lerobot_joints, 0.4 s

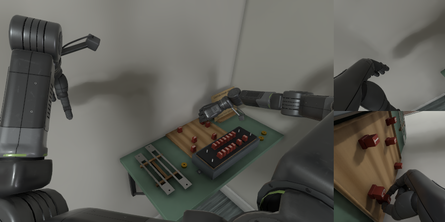R joints 55 40 -65 36 130 -50 -138, 622 -367 30, 62 -2 -79, 3 100 0, 3, tips 15 34 125, 15 62 126, 6 43 74, -10 40 66, -22 39 60. L joints 75 39 -33 91 51 -104 27, 556 287 414, 0 0 -100, -100 0 0, 96, tips 15 12 123, 21 -106 124, 4 -106 125, -13 -107 122, -28 -104 102. Torso joints 352. Base. Camera 18 349 704, 66 -51 -56, -61 -79 0
{"right_j1.pos": 55.2, "right_j2.pos": 39.6, "right_j3.pos": -65.5, "right_j4.pos": 36.0, "right_j5.pos": 129.9, "right_j6.pos": -50.4, "right_j7.pos": -138.4, "right_grip.pos": 3, "right_thumb_x.pos": 15.0, "right_thumb_y.pos": 34.2, "right_thumb_z.pos": 124.7, "right_index_x.pos": 15.5, "right_index_y.pos": 61.7, "right_index_z.pos": 125.8, "right_middle_x.pos": 6.1, "right_middle_y.pos": 43.3, "right_middle_z.pos": 73.8, "right_ring_x.pos": -9.8, "right_ring_y.pos": 40.2, "right_ring_z.pos": 65.8, "right_little_x.pos": -21.6, "right_little_y.pos": 39.1, "right_little_z.pos": 59.5, "left_j1.pos": 74.7, "left_j2.pos": 39.4, "left_j3.pos": -33.5, "left_j4.pos": 91.1, "left_j5.pos": 51.1, "left_j6.pos": -103.5, "left_j7.pos": 26.8, "left_grip.pos": 100, "left_thumb_x.pos": 15.1, "left_thumb_y.pos": 12.0, "left_thumb_z.pos": 123.1, "left_index_x.pos": 21.1, "left_index_y.pos": -105.7, "left_index_z.pos": 124.2, "left_middle_x.pos": 4.0, "left_middle_y.pos": -106.2, "left_middle_z.pos": 125.3, "left_ring_x.pos": -12.5, "left_ring_y.pos": -106.9, "left_ring_z.pos": 121.5, "left_little_x.pos": -28.1, "left_little_y.pos": -104.4, "left_little_z.pos": 102.2, "t1.pos": 352.1, "forward.pos": 0.0, "left.pos": 0.0, "turn_left.pos": 0.0}

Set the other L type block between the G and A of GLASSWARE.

{"right_j1.pos": 57.7, "right_j2.pos": 44.8, "right_j3.pos": -70.6, "right_j4.pos": 45.1, "right_j5.pos": 131.3, "right_j6.pos": -47.5, "right_j7.pos": -132.9, "right_grip.pos": 0, "right_thumb_x.pos": 16.1, "right_thumb_y.pos": 47.6, "right_thumb_z.pos": 119.3, "right_index_x.pos": 17.6, "right_index_y.pos": 48.2, "right_index_z.pos": 120.5, "right_middle_x.pos": 6.1, "right_middle_y.pos": 43.3, "right_middle_z.pos": 70.8, "right_ring_x.pos": -9.9, "right_ring_y.pos": 40.2, "right_ring_z.pos": 62.8, "right_little_x.pos": -20.6, "right_little_y.pos": 39.1, "right_little_z.pos": 56.5, "left_j1.pos": 74.8, "left_j2.pos": 39.4, "left_j3.pos": -33.4, "left_j4.pos": 91.1, "left_j5.pos": 51.1, "left_j6.pos": -103.7, "left_j7.pos": 26.8, "left_grip.pos": 100, "left_thumb_x.pos": 15.1, "left_thumb_y.pos": 12.0, "left_thumb_z.pos": 123.1, "left_index_x.pos": 21.1, "left_index_y.pos": -105.7, "left_index_z.pos": 124.2, "left_middle_x.pos": 4.0, "left_middle_y.pos": -106.2, "left_middle_z.pos": 125.3, "left_ring_x.pos": -12.5, "left_ring_y.pos": -106.9, "left_ring_z.pos": 121.5, "left_little_x.pos": -28.1, "left_little_y.pos": -104.4, "left_little_z.pos": 102.2, "t1.pos": 351.0, "forward.pos": 0.0, "left.pos": -0.1, "turn_left.pos": 0.0}
